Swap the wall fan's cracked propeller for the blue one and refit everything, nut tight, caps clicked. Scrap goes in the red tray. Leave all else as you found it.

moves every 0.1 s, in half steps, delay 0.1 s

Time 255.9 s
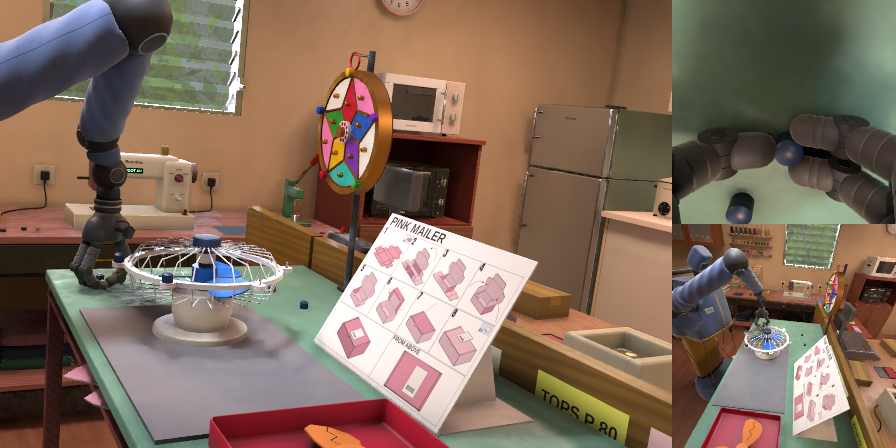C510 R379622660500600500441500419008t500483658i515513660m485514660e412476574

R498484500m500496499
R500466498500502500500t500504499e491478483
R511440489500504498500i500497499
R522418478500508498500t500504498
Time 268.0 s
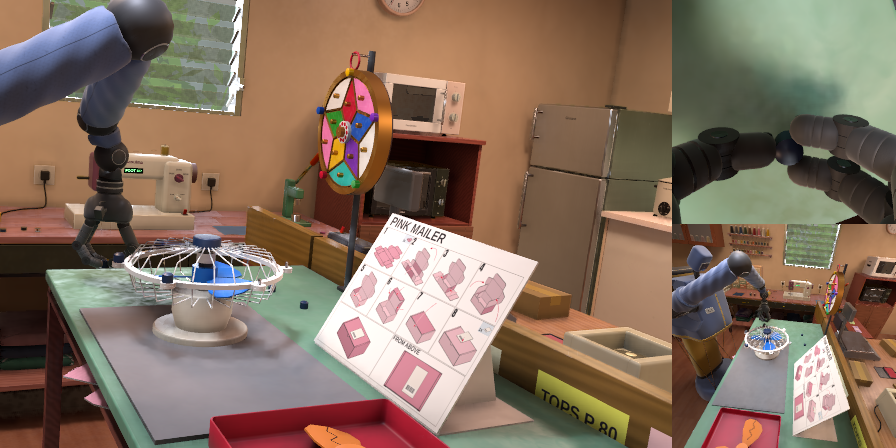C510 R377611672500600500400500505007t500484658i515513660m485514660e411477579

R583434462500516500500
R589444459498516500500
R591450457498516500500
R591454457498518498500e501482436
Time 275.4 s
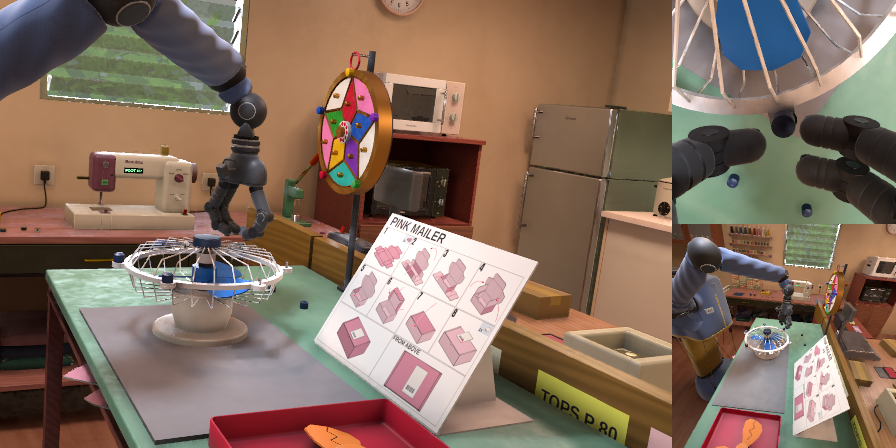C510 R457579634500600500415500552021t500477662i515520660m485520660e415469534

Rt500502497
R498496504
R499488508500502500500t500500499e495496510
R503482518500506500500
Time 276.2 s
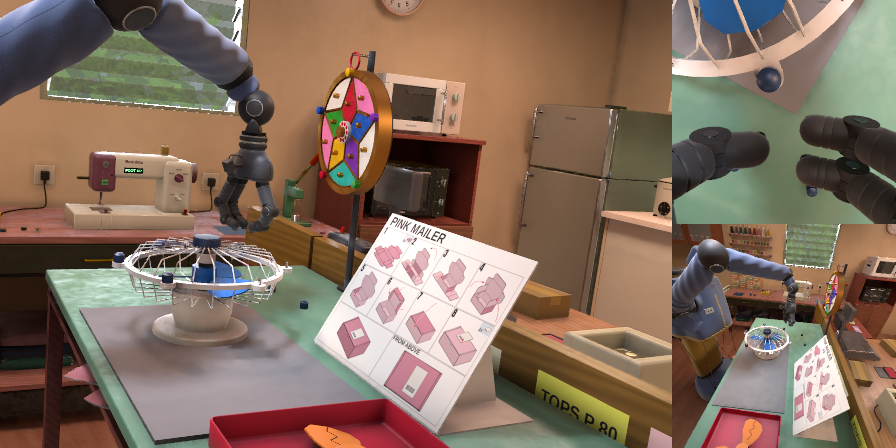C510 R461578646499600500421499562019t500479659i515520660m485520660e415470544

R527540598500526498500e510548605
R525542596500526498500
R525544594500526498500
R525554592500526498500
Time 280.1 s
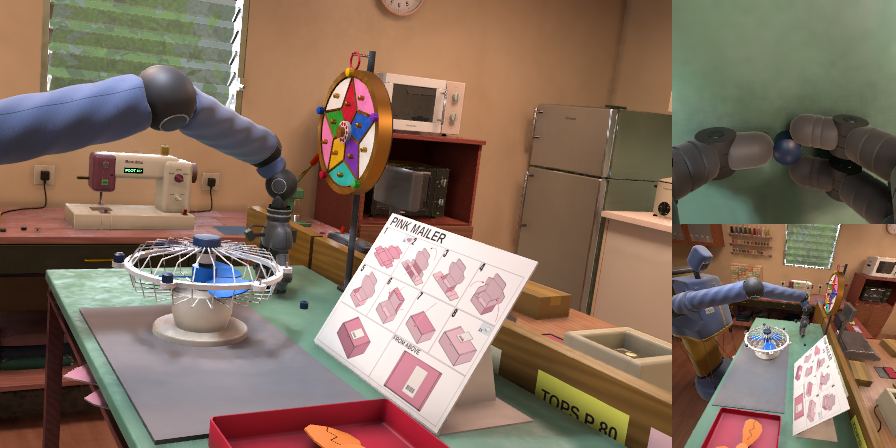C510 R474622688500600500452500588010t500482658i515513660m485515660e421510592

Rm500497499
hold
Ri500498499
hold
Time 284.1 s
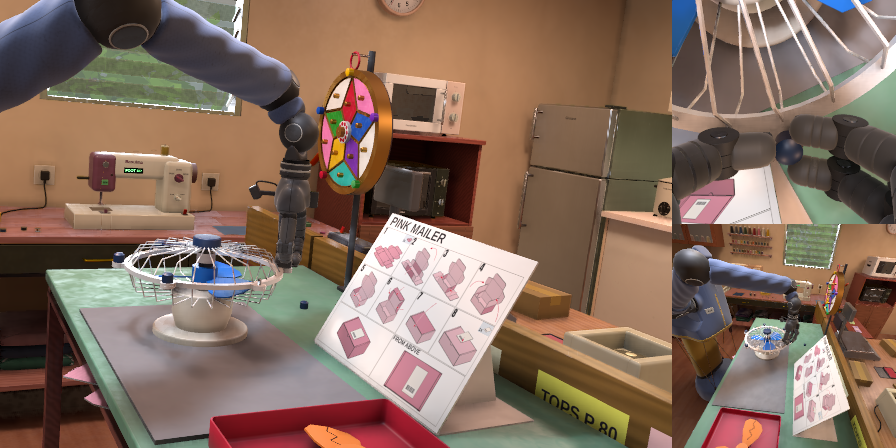C510 R486586605500600500502500600007t500484658i515513660m485514660e421477518

hold
Ri500496498m500495497
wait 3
R498496504t500502499i500498499m500498499
Rt500501500i500500501m500499500
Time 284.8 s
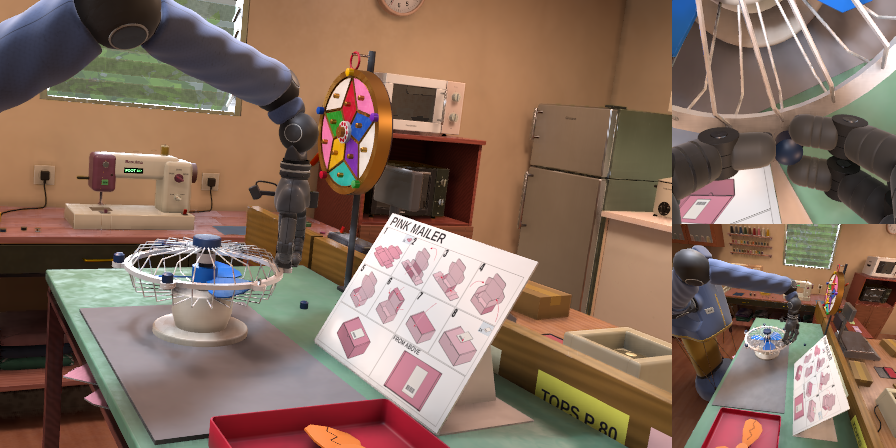C510 R486586605500600500502500600007t500484658i515513660m485513660e421477517

Rt500498500i500502500m500502500
Rt500497500i500503500m500503500
Rt500496499i500504499m500504499
Rt500496500i500504500m500504500
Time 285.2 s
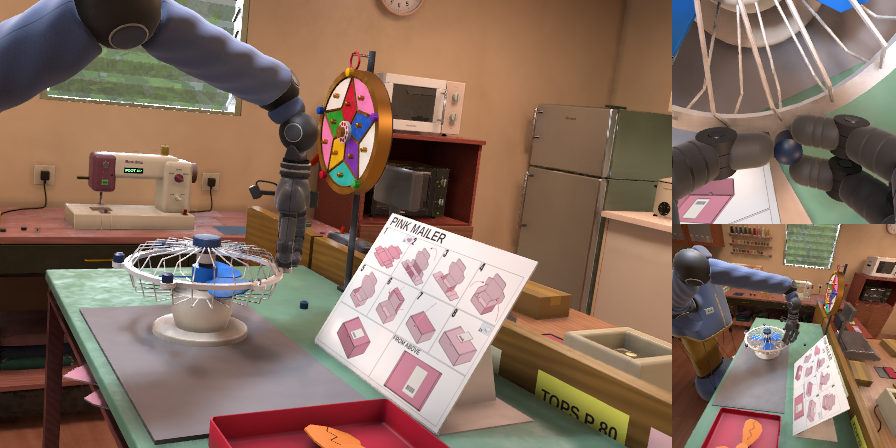C510 R486586605500600500502500600011t500482659i515514660m485515660e421477518

Rt500498500i500505500m500504500
hold
Ri500502500
hold
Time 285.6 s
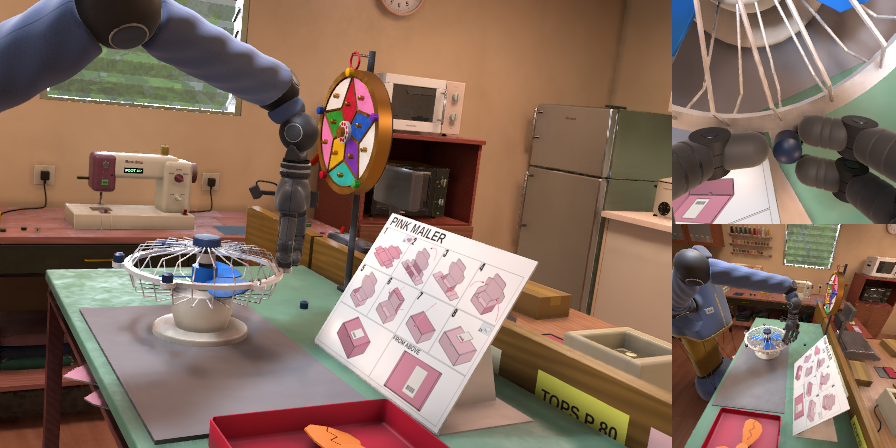C510 R486586605500600500502500600019t500478658i515519660m485520660e421477518

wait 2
R496492500
R496486500
R498478502
R498470506e493488514
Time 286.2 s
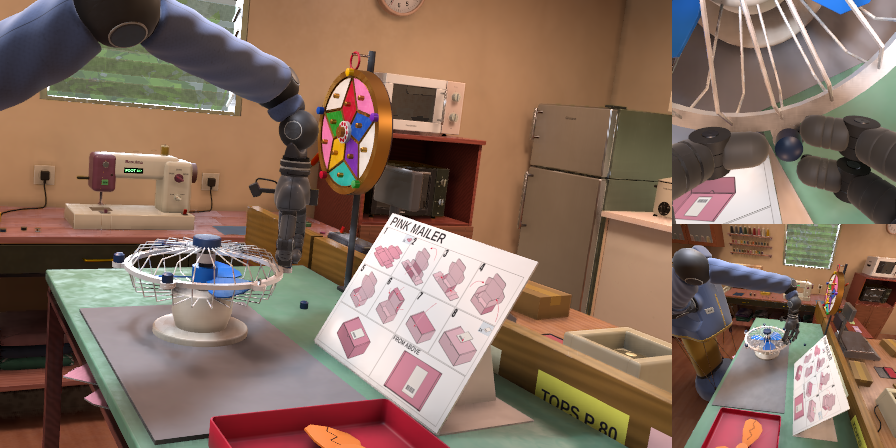C510 R486585605500600500502500600019t500478658i515520660m485520660e420477517

R497472518e494488524
R497482534
R499494534
R499504520
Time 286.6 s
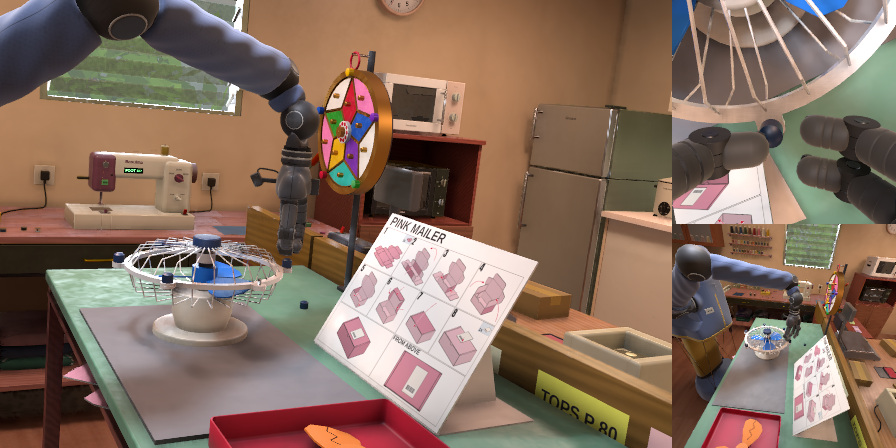C510 R486580610500600500502500600019t500478658i515520660m485520660e419475523

R498512504
R496518498
R496520498
R494524500
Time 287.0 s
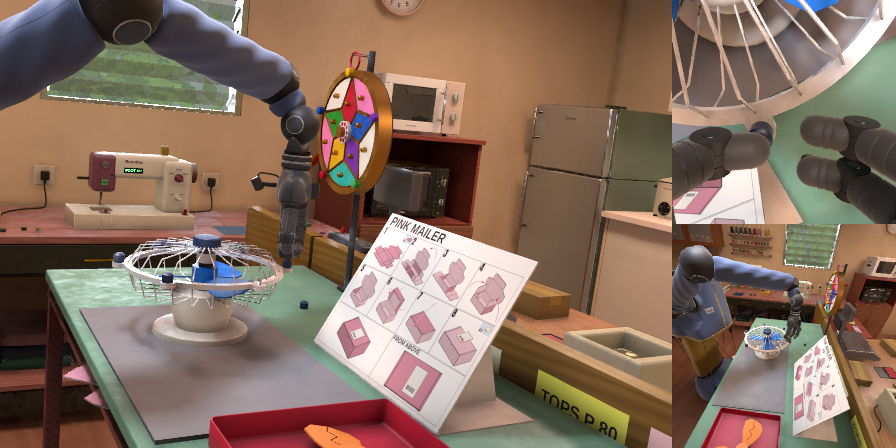C510 R486583610500600500503500600018t500480656i515520660m485520660e420476523

R496526502t500499503
Rt500498505
R496520506t500497506
Rt500496507
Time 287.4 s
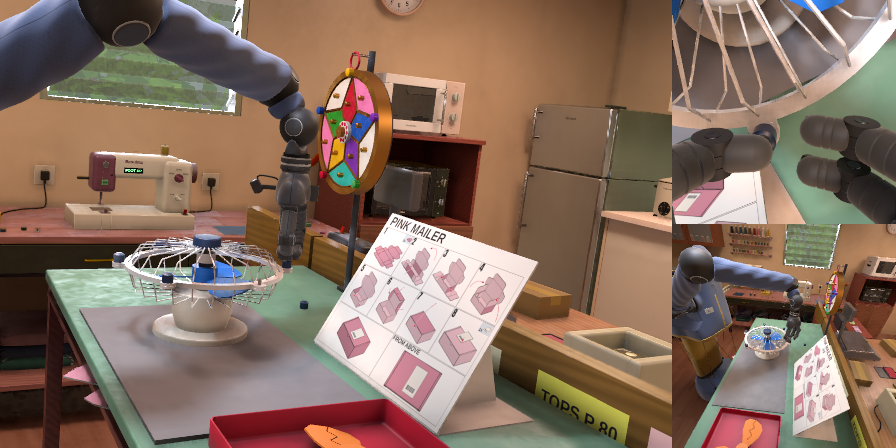C510 R486584609501600499503501600017t500481654i515520660m485520660e421477523

R496510506t500496508
R498490506t500496509
R500478496t500495509e494492494
R504474476e491488481
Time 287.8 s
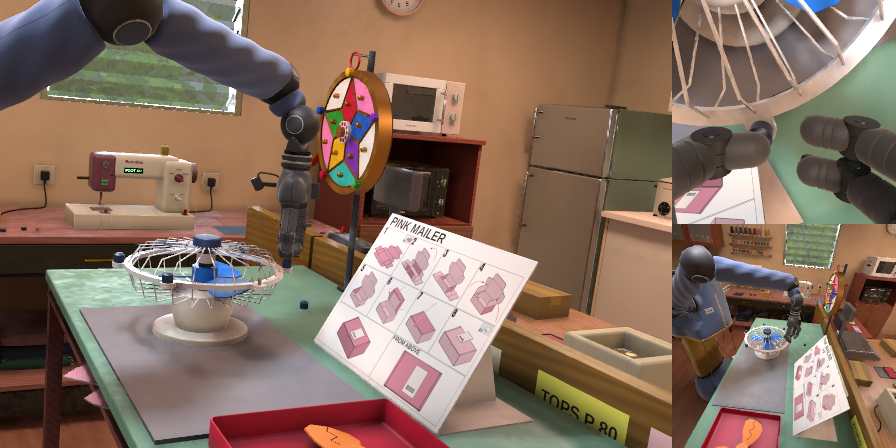C510 R486582610500600499502501600020t500478661i515520660m485520660e420475524

R504476470
R499484484t500501497
Rt500503495
R498498504
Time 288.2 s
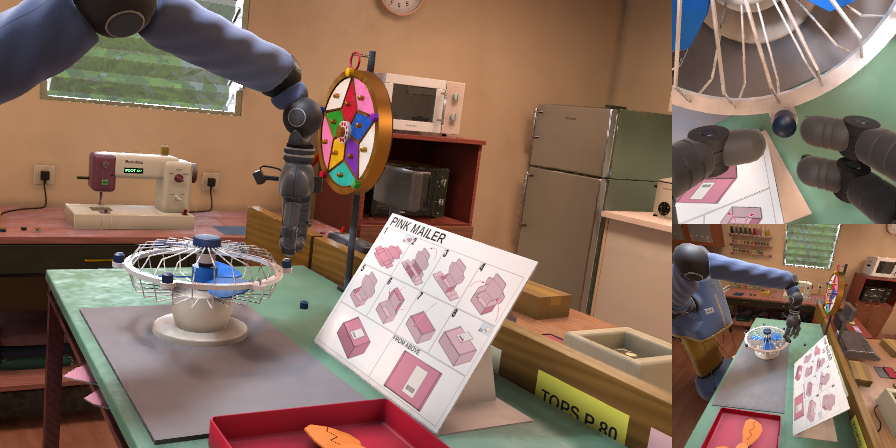C510 R487579606500600500502500600021t500476662i515520660m485520660e418473520

hold
R498490504
R498480506500502500500
R500472524500508500500
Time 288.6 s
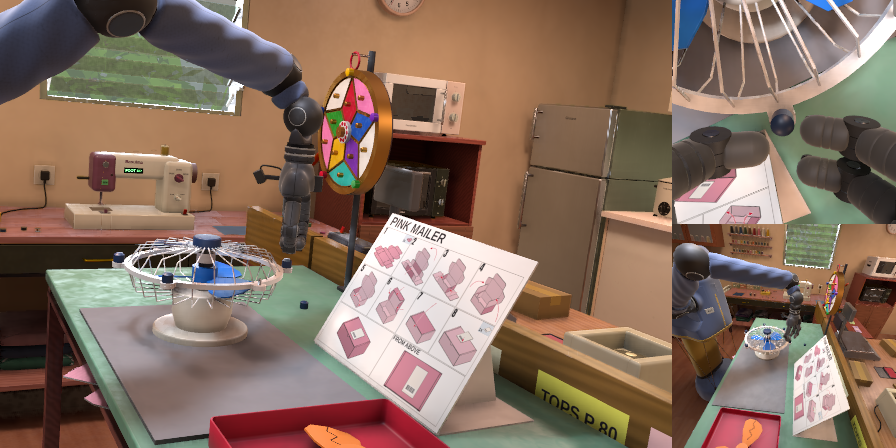C510 R487578606500600500503500600019t500479659i515520660m485520660e418473520

R504472552500514500500e502498560
R508484581500522500500e495492592
R511498597498526500500e500504606
R512510603498528498500e510526605
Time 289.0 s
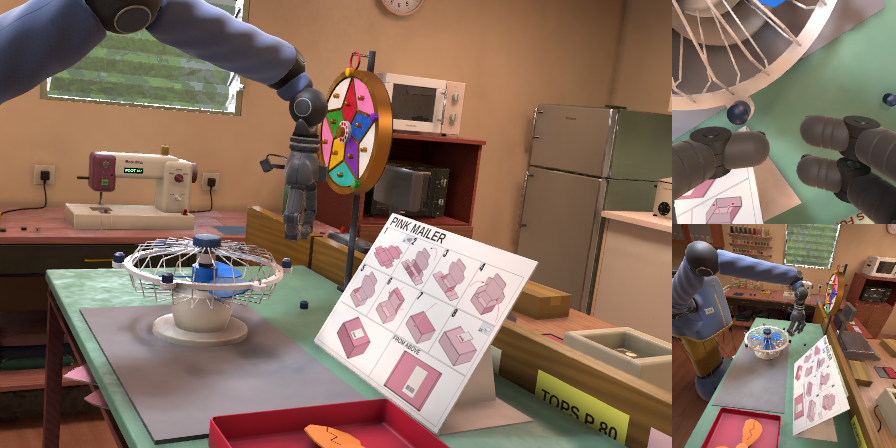C510 R489574618499600500515500599019t500479659i515520660m485520660e417471531

R512518601500528498500e517542600
R513526597502528498500e517550596
R511536595502528498500e517554596
R509550589500526498500
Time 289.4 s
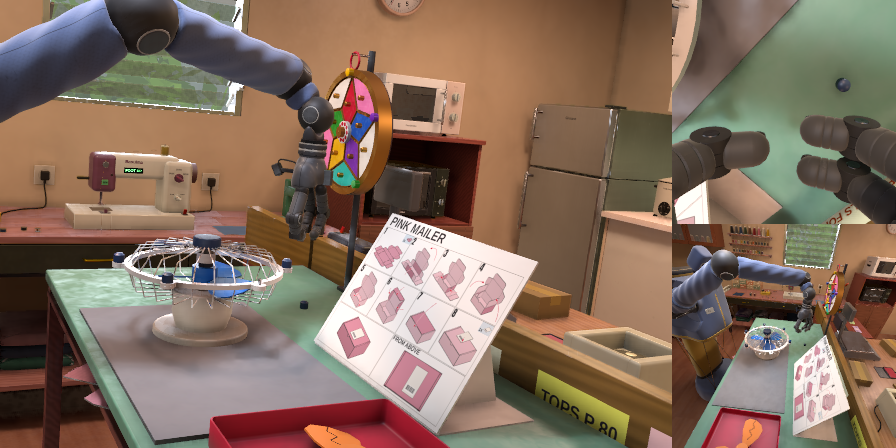C510 R492579639500600500535500594019t500479659i515520660m485520660e419478553

R508564579500522498500
R505576565500518498500
R504586548502514498500
R502590532502510498500
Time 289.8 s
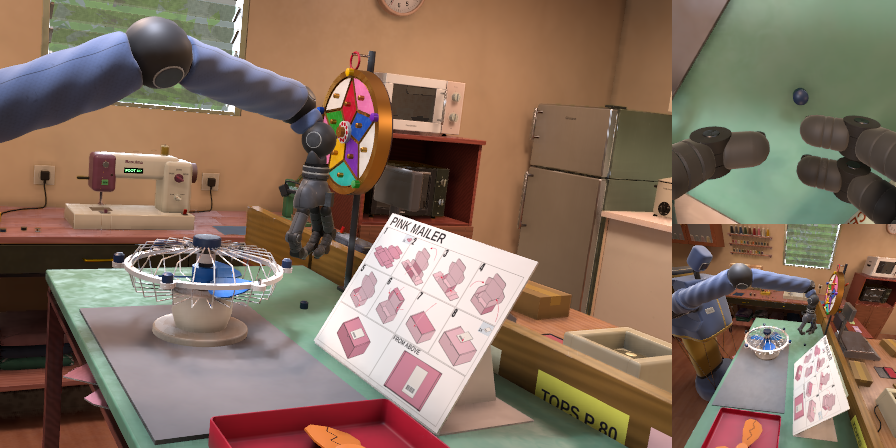C510 R494596656500600500550501586019t500479659i515520660m485520660e423494571

R501588518e523560516
R499570510e515544511
R498546504
R496524500
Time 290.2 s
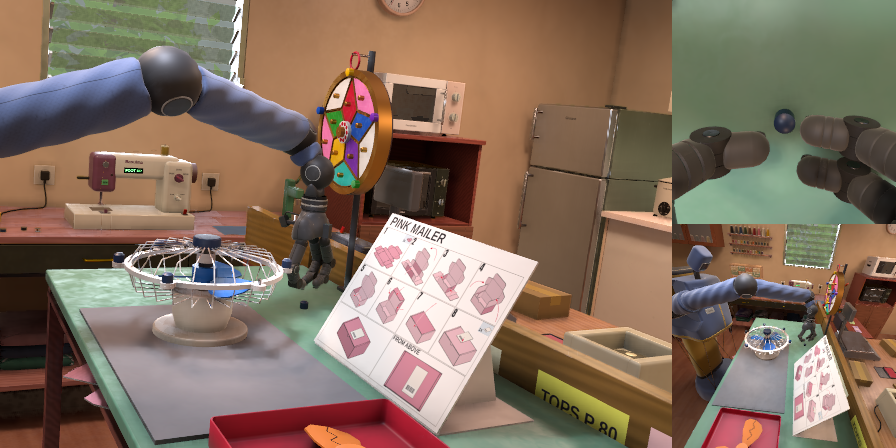C510 R495611659500600500552500585019t500479659i515520660m485520660e427503573

hold
R498500500500500500500
hold
hold
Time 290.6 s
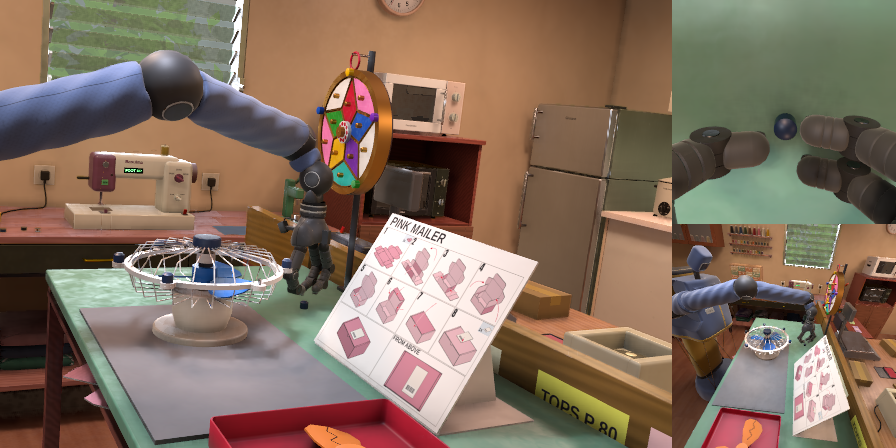C510 R495613658500600500552500585019t500479659i515520660m485520660e427504572

R496508502
R494518500
R496530500
R498534500
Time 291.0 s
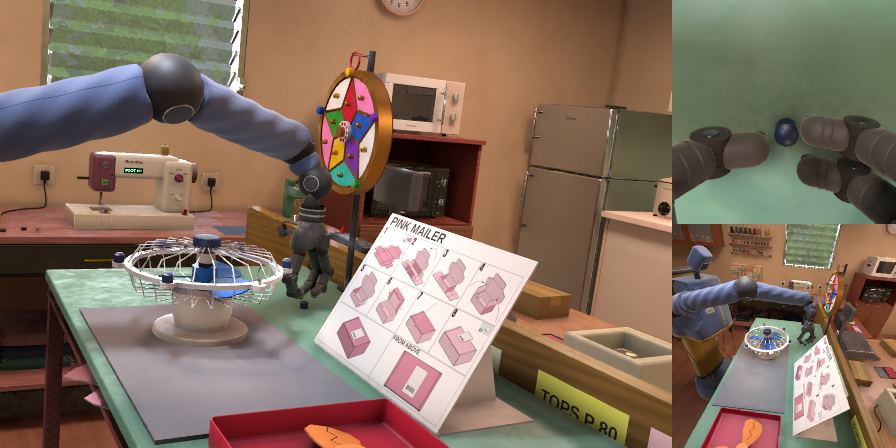C510 R495616658500600500552500585019t500479659i515520660m485520660e428505572

R498530500
R496518500
R496506502
hold
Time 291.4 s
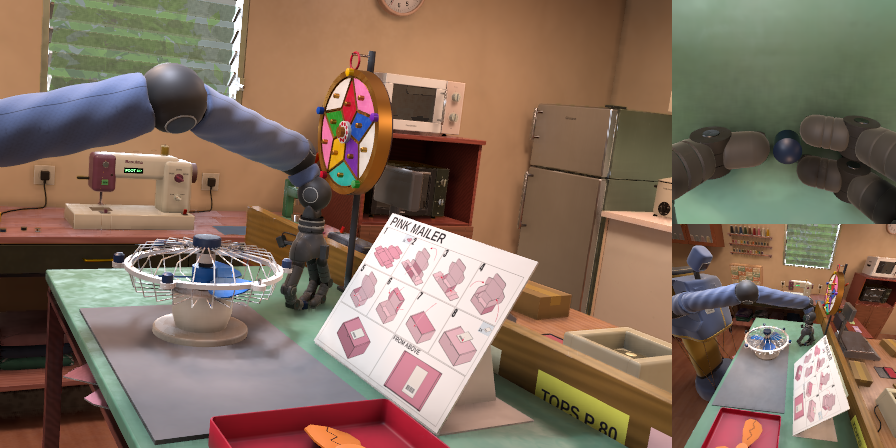C510 R495622658500600500552500585019t500479659i515520660m485520660e429508571

hold
R498498500t500505500i500495500m500495500
hold
Ri500495500m500495500
Rt500504500i500495500m500495500
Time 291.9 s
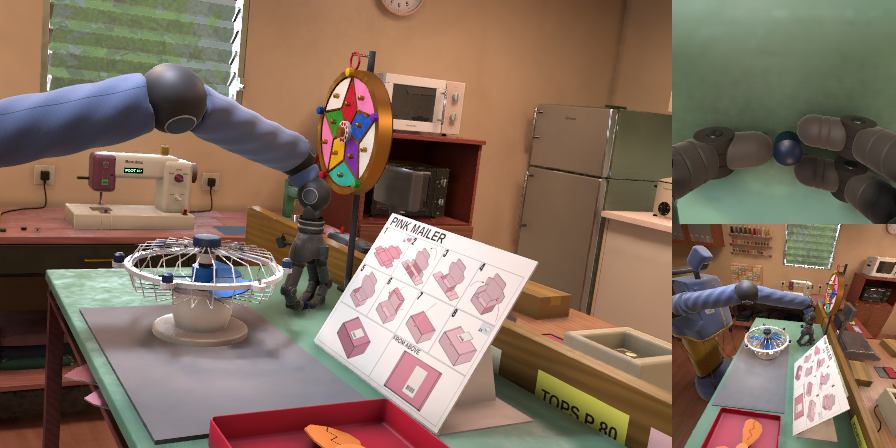C510 R495622658500600500552500585013t500482659i515517660m485517660e430509571

Rt500498500i500495500m500500499
Ri500495500
Rt500501498i500500499m500498499
Rt500505498i500500499m500496499
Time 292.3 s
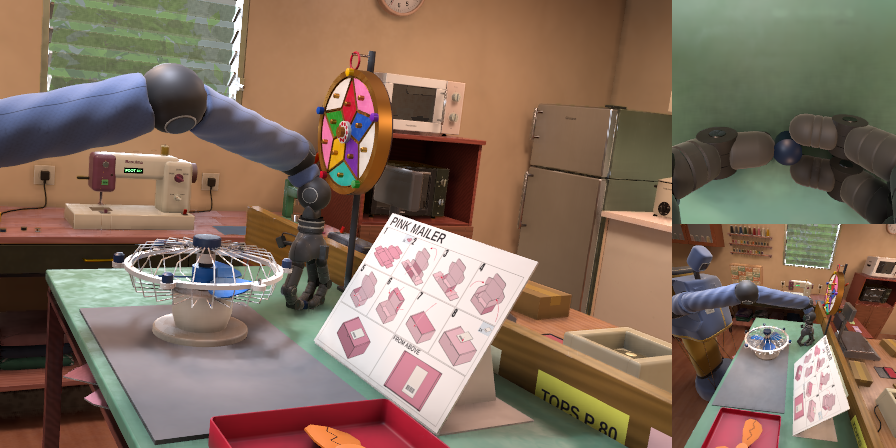C510 R495622658500600500552500585010t500481659i515512660m485516660e430509571

Rt500504498i500501499m500497499
hold
Ri500499499
Ri500498499
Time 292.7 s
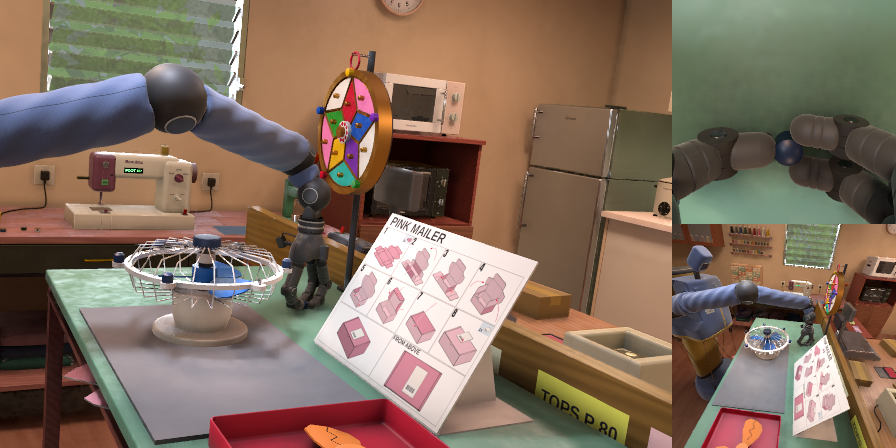C510 R495622658500600500552500585008t500483658i515513660m485515660e430509571

Rm500497499
Rt500503499
Ri500498499
R498490502
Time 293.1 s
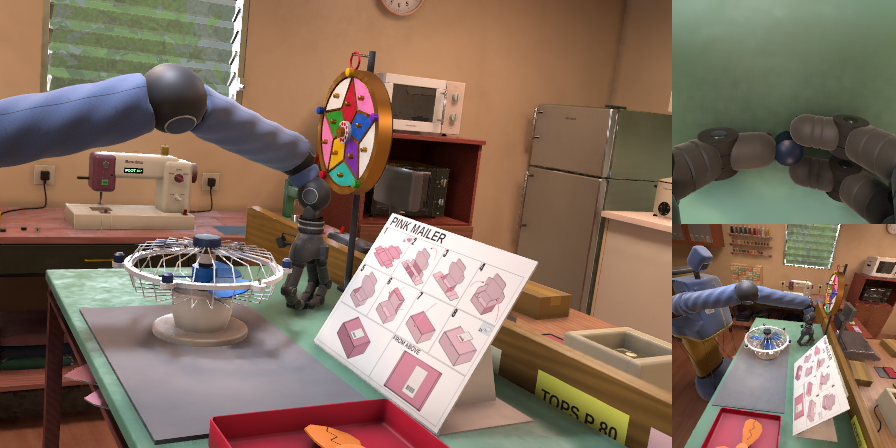C510 R495622658500600500552500585008t500483658i515513660m485514660e430509571

R498478502i500497499m500496499
R498454500t500503499
R498428500m500496498e483464513
R496406498t500504499e477452512
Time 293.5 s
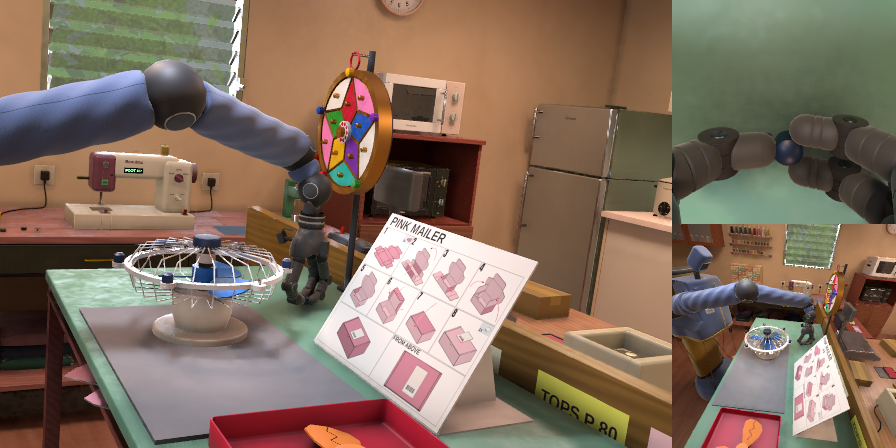C510 R495617658500600500552500585008t500483658i515513660m485514660e429506571

R494396496500502500500m500496498e475450510
R493396483500504500500t500504498
R492398467500506500500i500497499e475438486
R488408447498508502500t500504498m500495498e472432468
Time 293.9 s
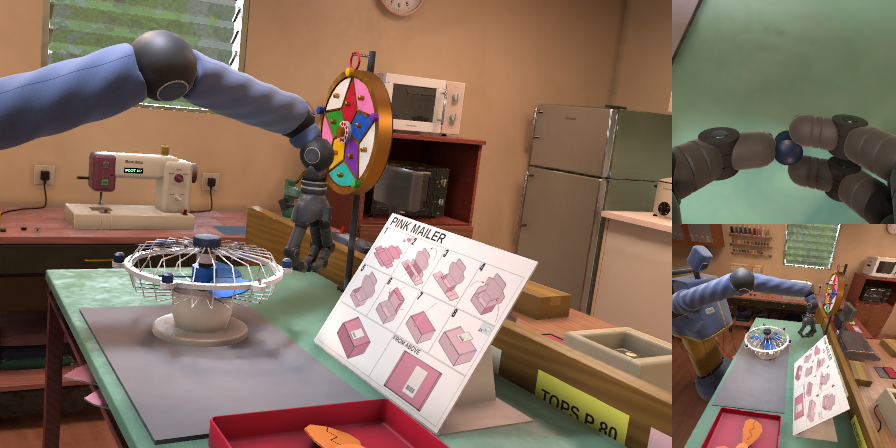C510 R494594656501600501554499584007t500484659i515513660m485514660e422490568

R485420429498512502500e482442445
R482440414500514500500e496456419
R481458402500516500500e501466406
R480470398500516502500e493464407
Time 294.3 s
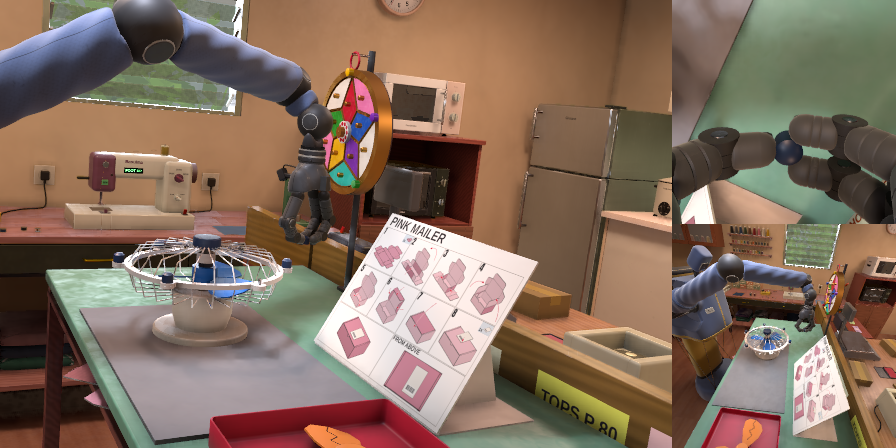C510 R492580642501600501560499580007t500484658i515512660m485514660e420480556

R480480396498518502500e487462411
R478484396498518502500e489472409
R478484396500518502500e493484403
R480484394500518500500e491492401
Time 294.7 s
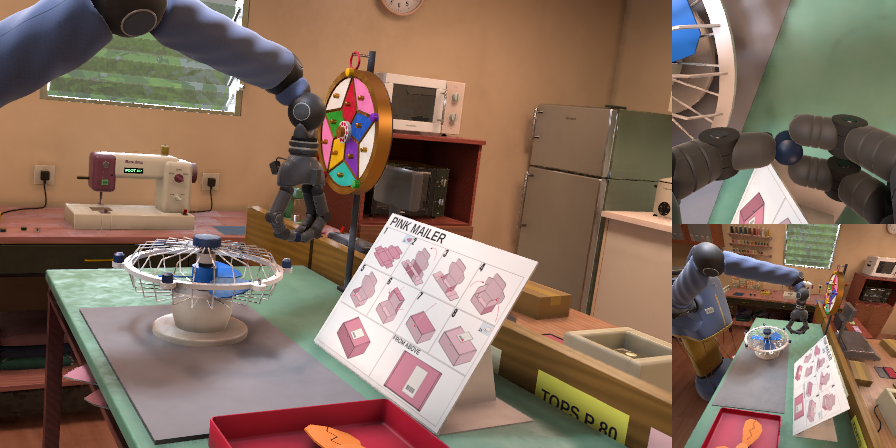C510 R487575617500600500571499571007t500484658i515512660m485514660e417470528

R480484394498518500500e489494405
R478484396498516502500e487496409
R480484398498516502500e483496410
R480488396500518502500e481500410
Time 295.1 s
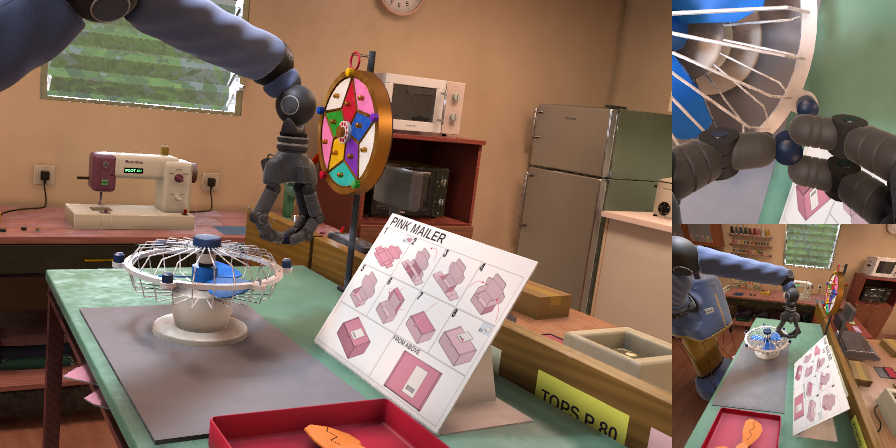C510 R483573594500600501579499561007t500484658i515512660m485514660e413468506

R478494396500518502500e479504410
R479506402498516500500
R482522414498514500500
R487532439498510502500
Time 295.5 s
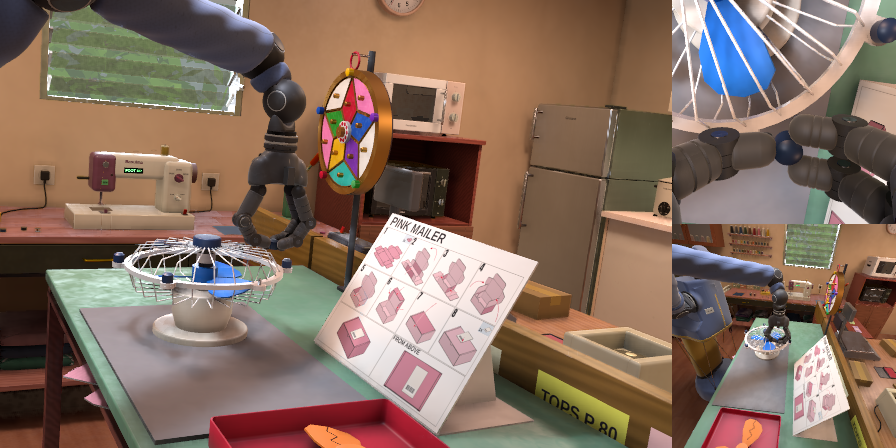C510 R479573573501600501586499551007t500484658i515512660m485514660e408470487

R492532469
R494522494498502500500m500495497
R498508502
hold
